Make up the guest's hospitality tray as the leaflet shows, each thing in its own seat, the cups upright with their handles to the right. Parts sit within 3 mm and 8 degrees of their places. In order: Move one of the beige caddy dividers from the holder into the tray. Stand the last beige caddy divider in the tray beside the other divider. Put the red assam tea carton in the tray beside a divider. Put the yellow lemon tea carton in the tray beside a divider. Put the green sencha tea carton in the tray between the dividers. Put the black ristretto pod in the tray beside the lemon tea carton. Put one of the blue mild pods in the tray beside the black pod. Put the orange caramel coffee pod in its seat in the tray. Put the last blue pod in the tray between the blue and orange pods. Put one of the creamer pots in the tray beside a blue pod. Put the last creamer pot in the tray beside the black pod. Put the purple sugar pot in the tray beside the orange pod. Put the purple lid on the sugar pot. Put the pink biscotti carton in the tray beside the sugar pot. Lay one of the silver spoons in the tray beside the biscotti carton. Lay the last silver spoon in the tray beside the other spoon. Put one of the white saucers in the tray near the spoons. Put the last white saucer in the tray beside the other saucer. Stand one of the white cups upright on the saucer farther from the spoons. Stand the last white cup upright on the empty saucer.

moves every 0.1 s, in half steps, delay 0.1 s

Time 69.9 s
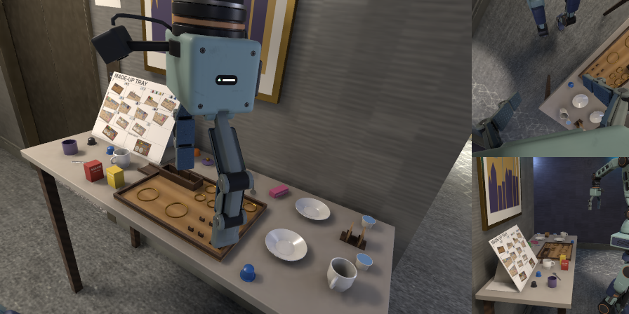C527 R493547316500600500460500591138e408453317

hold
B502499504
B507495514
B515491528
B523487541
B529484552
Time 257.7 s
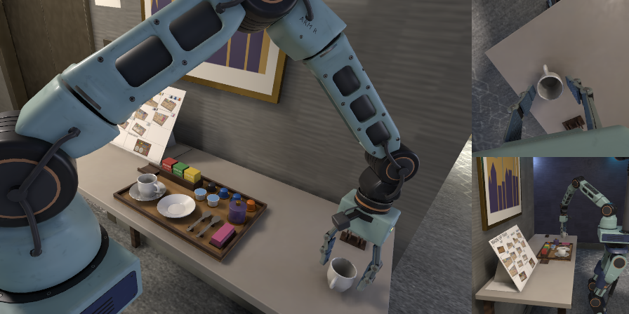C527 R572615352500600500431500572077e505488353

hold
R500500500500500500475
hold
hold
hold
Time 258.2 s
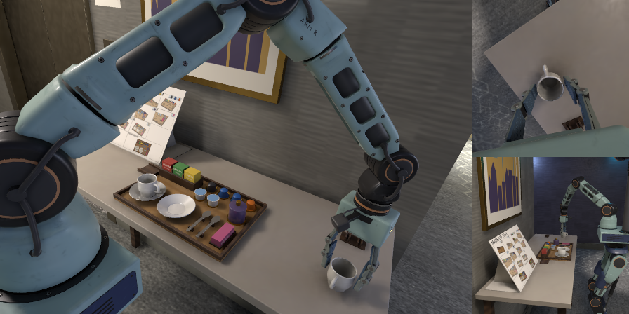C527 R572616352500600500431500572060e505488353

hold
hold
R500500500500500500494
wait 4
R500482500
R499462501500498500500
R485452508500490500500
R470454514500480500500
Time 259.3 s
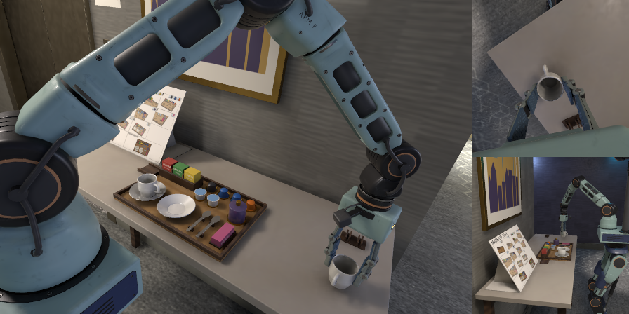C527 R572612352500600500431500572056e503486352

R449462524500470500500
R435472532499466501500
R427482536499464501500
R423490537500462503500
R423494537501464501500
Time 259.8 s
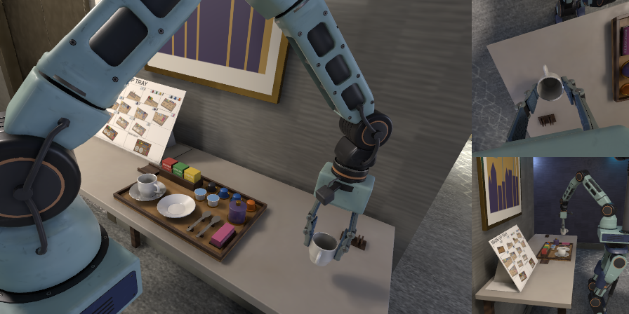C527 R557603360501600500413501550056e491475352

R423498537500464500500
R425500536499464501500
R423500537500462503500
R423498537501462501500
R423498537501464501500
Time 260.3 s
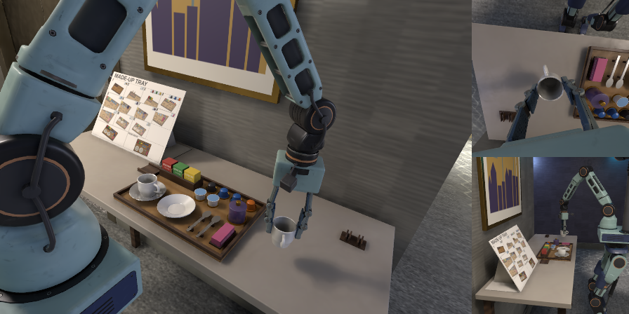C527 R536602370501600500401501517056e480467351

R423500537499464501500e462486505
R423500537500464500500e460486507
R423500537501464501500
R425500536501464501500
R425500536499462501500
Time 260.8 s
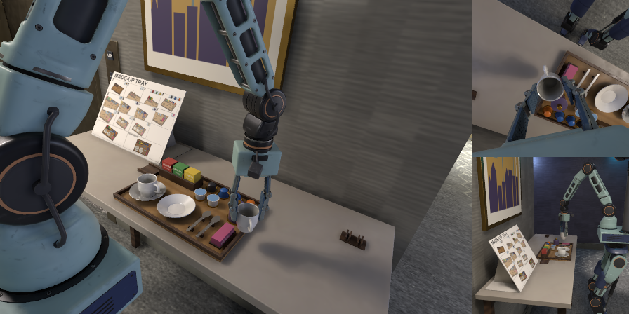C527 R515602381501600500402501481056e469462351

R423498537500462500500
R423498537500464500500
R425500536501464501500
R426500538501464501500
R423500537500464500500
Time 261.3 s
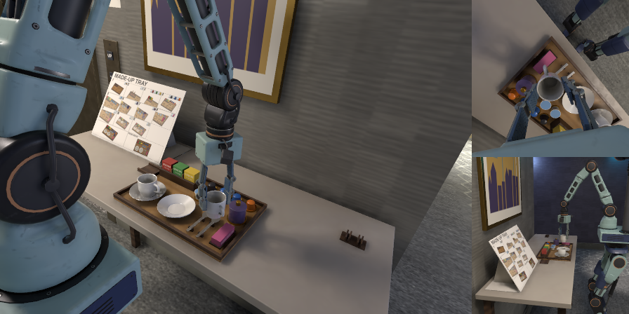C527 R494602391501600500415501448056e461460352

R423500537500464500500
R425502536500464503500
R433506531500468503500
R446510527501472501500
R461514519501478501500
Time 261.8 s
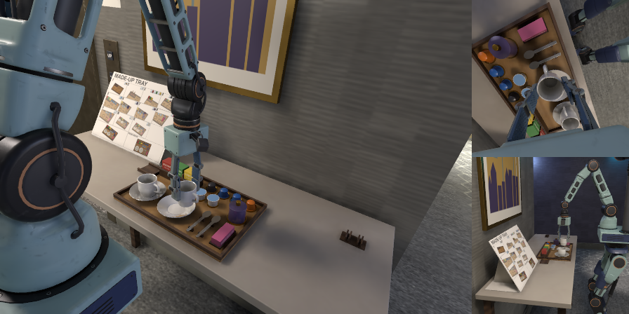C527 R474603401500600500437500423056e455460355

R477516510500486500500
R491510505
hold
R500500500
hold
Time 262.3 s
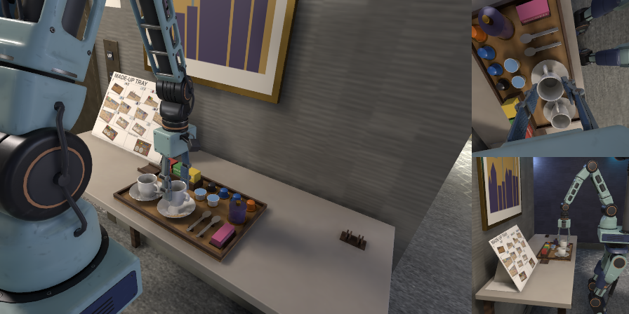C527 R468606404500600501446501416056e454462358

R500502500500498500500
R501508501
R503514503
R501516501
R500514500
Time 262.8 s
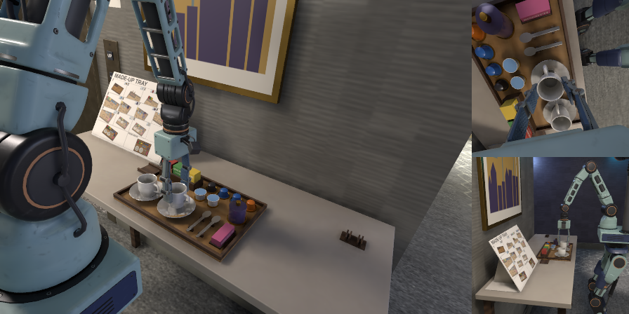C527 R468608405500600500447501415056e455463360

R500514500
R500514500
R500514500
R500512500
hold
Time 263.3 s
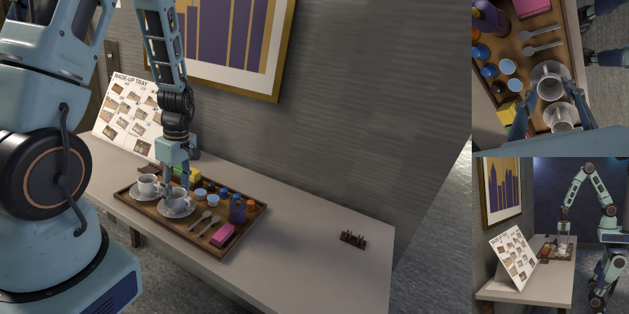C527 R468612405500600501447501415056e456465363

hold
R500502500500500500510
R500502500500500500508
hold
hold
